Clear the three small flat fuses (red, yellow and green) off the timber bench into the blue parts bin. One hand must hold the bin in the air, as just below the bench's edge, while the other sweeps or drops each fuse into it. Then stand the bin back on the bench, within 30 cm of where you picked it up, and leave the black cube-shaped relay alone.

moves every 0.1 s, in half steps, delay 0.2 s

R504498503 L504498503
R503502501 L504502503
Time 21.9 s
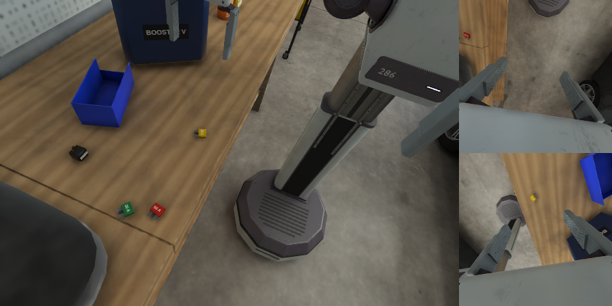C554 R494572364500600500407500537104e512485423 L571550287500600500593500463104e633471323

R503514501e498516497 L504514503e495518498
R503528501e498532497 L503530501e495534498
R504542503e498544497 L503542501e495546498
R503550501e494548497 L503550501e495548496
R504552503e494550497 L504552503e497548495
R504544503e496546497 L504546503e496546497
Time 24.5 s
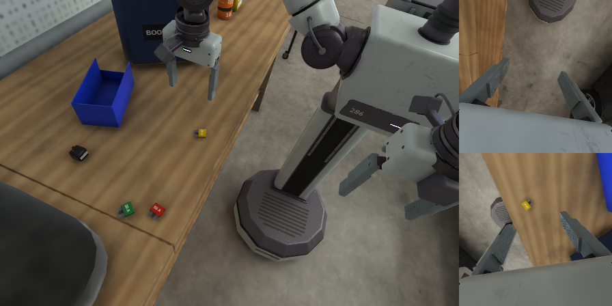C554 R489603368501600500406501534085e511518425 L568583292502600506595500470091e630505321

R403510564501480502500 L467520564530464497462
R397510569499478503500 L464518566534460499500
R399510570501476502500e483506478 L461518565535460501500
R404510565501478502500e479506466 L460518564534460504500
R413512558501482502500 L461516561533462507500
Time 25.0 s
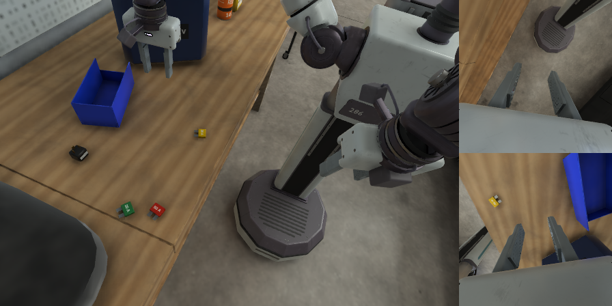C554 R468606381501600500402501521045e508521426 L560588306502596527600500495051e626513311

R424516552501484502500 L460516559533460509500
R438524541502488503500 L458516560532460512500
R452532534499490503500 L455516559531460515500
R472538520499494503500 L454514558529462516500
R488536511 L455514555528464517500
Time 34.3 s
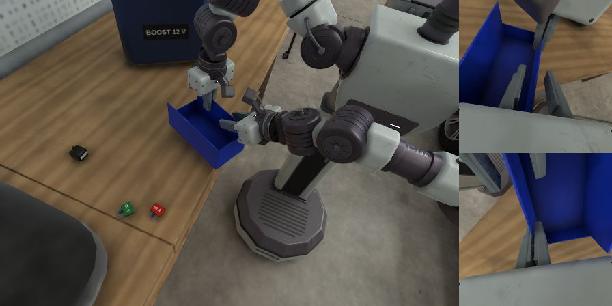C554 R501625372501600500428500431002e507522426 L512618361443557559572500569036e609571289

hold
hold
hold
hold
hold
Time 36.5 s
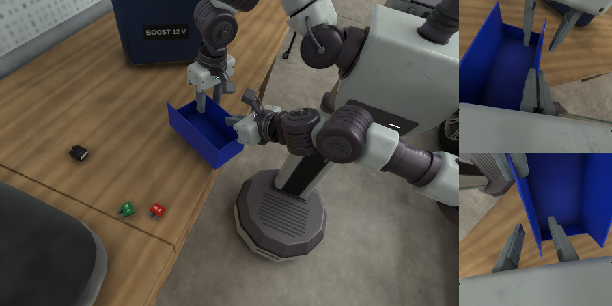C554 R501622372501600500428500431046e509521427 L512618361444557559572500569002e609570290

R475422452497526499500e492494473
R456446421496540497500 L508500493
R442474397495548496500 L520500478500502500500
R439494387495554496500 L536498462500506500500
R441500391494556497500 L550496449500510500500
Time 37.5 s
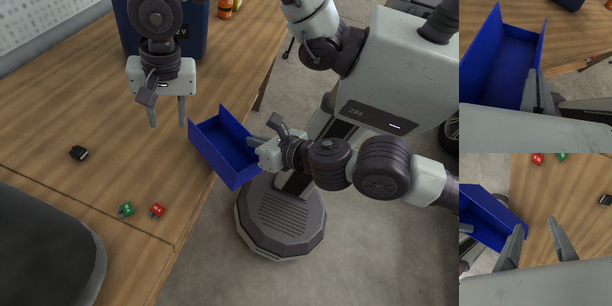C554 R480602336502600493401501487046e505517399 L525618346449558564579500562002e622570280

R442508404490554503500 L585512411500524500500
R443524410492554502500 L572536428500522500500
R449552421493554504500 L547570458500518500500
R462576444494550506500 L522594483500512500500
R476590470494544506500 L508594498
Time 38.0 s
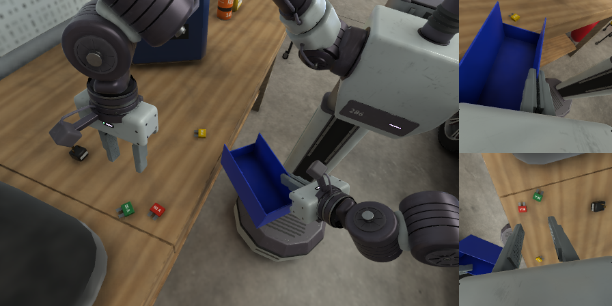C554 R464606310495599487408501539046e503523375 L547623323464557574590500543002e638567273

R490588490493536504500 L504584503
R498578501495528503500 L504570503
R502564503497520502500 L504554503
R504552503497514504500 L504542500
R503536501499508503500 L503528498
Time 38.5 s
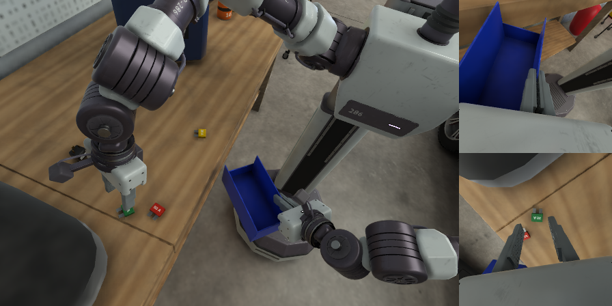C554 R459627303488598486426500567046e496536368 L548645322467557575592500540002e635578273

R503516501498504501500 L503512501
hold
hold
hold
hold
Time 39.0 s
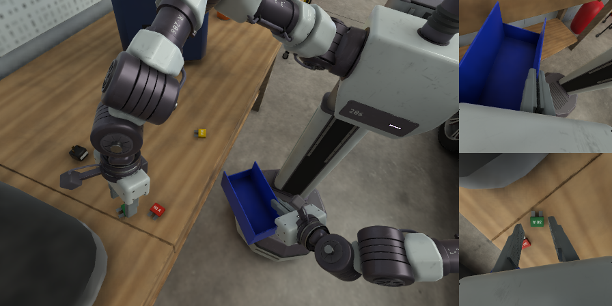C554 R459634303486598486429500571046e494540367 L549650321467557575592500540002e634582274

hold
R502512503
R503526505502502499500
R503536505
R504534503500502500500
R504528503
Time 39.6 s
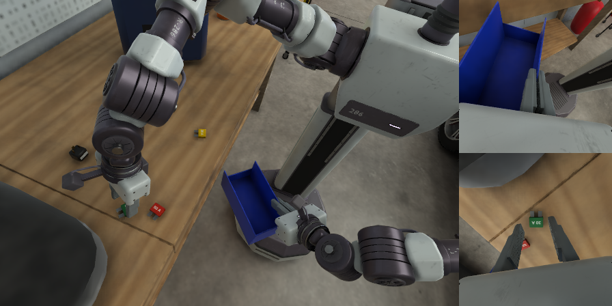C554 R459636304486598486430500571046e494542367 L549650321467557575592500540002e634582274

R504518503
hold
R504500500
hold
R503502501
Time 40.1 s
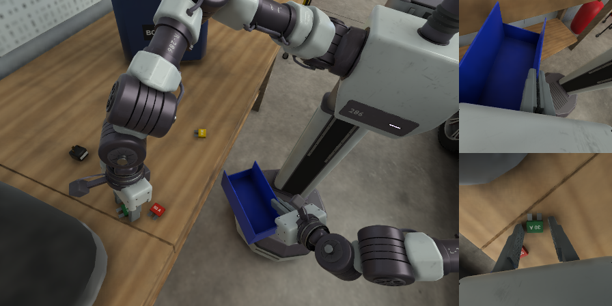C554 R459643304486598486430500572046e492545366 L549650321467557575592500540002e634582274

hold
R503502501500500500490
R503502501500500500490
R503502501500500500490
R503500501500500500460
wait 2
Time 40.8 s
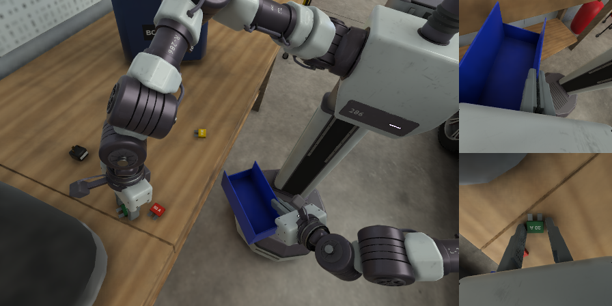C554 R459643304486598486430500572037e493545366 L549650321467557575592500540002e634582274

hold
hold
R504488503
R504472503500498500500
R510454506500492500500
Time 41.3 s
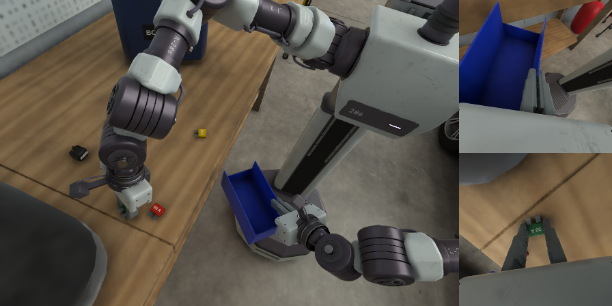C554 R459643304486598487430500572028e493545366 L549650321467557575592500540002e634582274

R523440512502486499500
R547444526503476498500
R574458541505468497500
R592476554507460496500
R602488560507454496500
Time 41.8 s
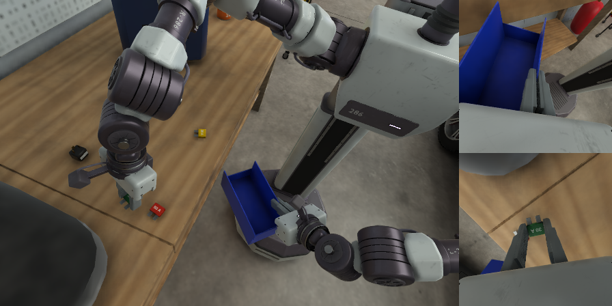C554 R463633306488598486423500564029e494538371 L549650321467557575592500540002e634582274

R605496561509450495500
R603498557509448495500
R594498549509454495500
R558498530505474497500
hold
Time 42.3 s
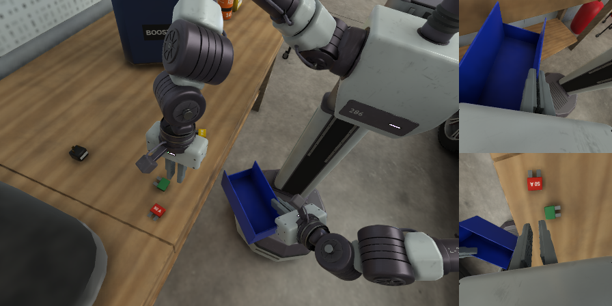C554 R488629320496599488404499529009e494532385 L549650321467557575592500540002e634582274

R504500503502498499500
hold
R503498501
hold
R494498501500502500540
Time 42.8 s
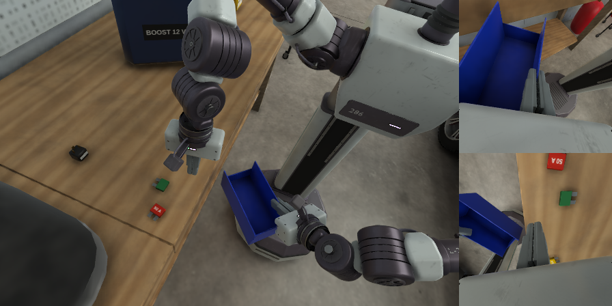C554 R495629323498600491401500517000e495531386 L549650321467557575592500540002e634582274

R477500499503508501540
R458504498506514499540
R443504497508520498540
R441506496508522498534
R445508496508522498500
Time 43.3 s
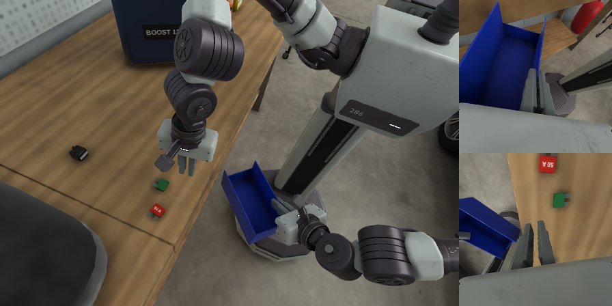C554 R490630323498600493402500522014e495531384 L549650321467557575592500540002e634582274

R455510498506518499500
R468514500504510500500
R482512501503506501500
R494506501
hold
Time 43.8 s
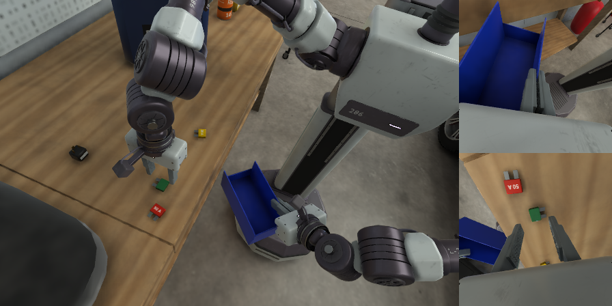C554 R476633322500600499407500537048e495534377 L549650321467557575592500540002e634582274

hold
hold
hold
R503512501
R503528501500498500500
R504536503
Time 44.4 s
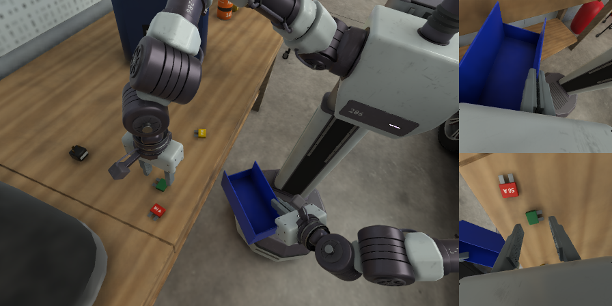C554 R475634322500600500408500539048e494535376 L549650321467557575592500540002e634582274

R503534501
R503528501
R503518501
R504508503
hold
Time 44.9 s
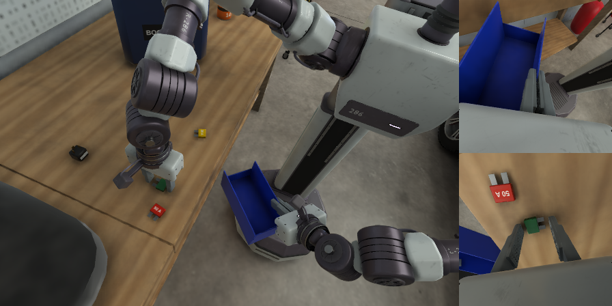C554 R475643322500600500407500538048e493539374 L549650321467557575592500540002e634582274

R504500503
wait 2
R504500503500500500490
R504500503500500500490
R504500503500500500490
R503498501500500500460
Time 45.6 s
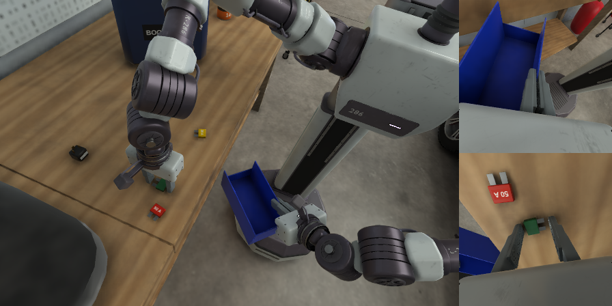C554 R475643322500600500407500538045e492540374 L549650321467557575592500540002e634582274

hold
hold
hold
hold
R504488503
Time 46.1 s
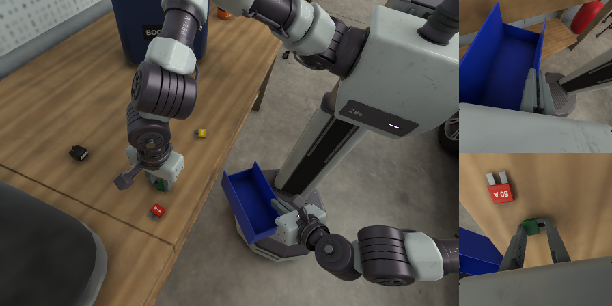C554 R475644322500600500407500538033e492540374 L549650321467557575592500540002e634582274

R504472503500498500500
R511454503500492500500
R524442507500486500500
R550444511500478500500
R580458520501470502500
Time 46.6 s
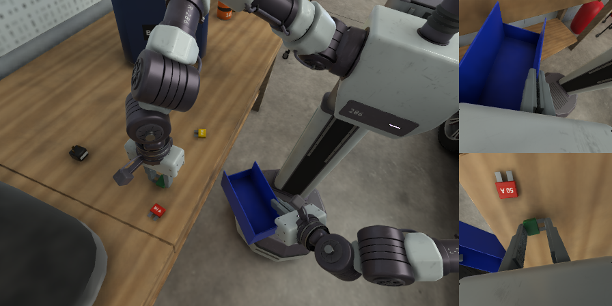C554 R476639322500600500407500536033e493537375 L548650321467557575592500540002e634582274

R603476525500462500500
R619488528500456500500
R626496528502452499500
R626498528502450499500
R625504526501452497500
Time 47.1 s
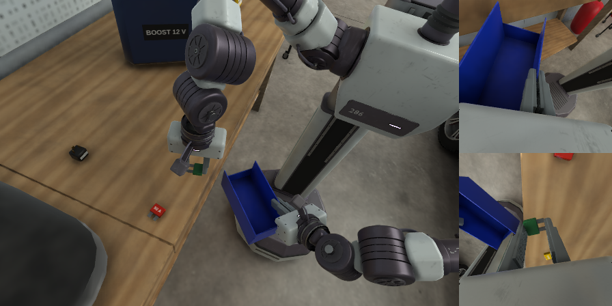C554 R499630327499600499400499504033e497529382 L549650321467557575592500540002e634582274

R623514527501454497500e510498465
R601540521501462497500e497524449
R568570515499470498500e488546433
R534588508499480498500
R514590504
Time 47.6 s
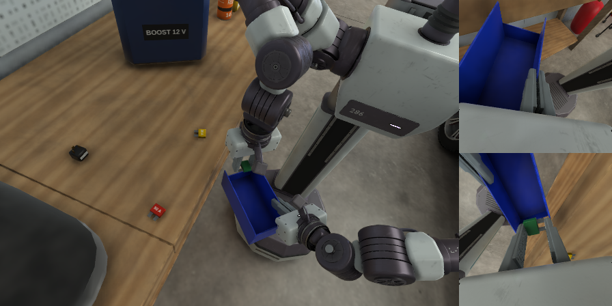C554 R526633332499600500405499468033e500526375 L549650321467557575592500540002e634582274

R505580502
R503564501
R504550503
R504540503
R503528501
